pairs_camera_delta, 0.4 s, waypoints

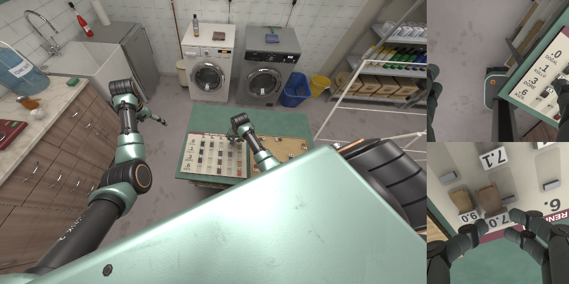R 132 -16 889, 3 34 94, -92 -36 16, 19, tips 0 -19 145, 12 20 147, -12 14 145. L -313 -66 704, 0 50 87, 91 -35 20, 126, tips 0 75 145, 12 -74 147, -12 -74 147. Base. Head -24 60. Camera 829, 0 -50 -87

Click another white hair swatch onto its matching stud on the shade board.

R: position x=-18 y=+2 z=+6 rotation rx=-0.1 ry=-1.4 rz=-2.1 grip=-14 thumb thumb_x=+0 thumb_y=+3 thumb_z=-1 index index_x=+0 index_y=-6 index_z=-2 middle middle_x=+0 middle_y=+0 middle_z=+0 | L: position x=+0 y=+0 z=+0 | base forward=+0 left=+0 turn_left=+0.0
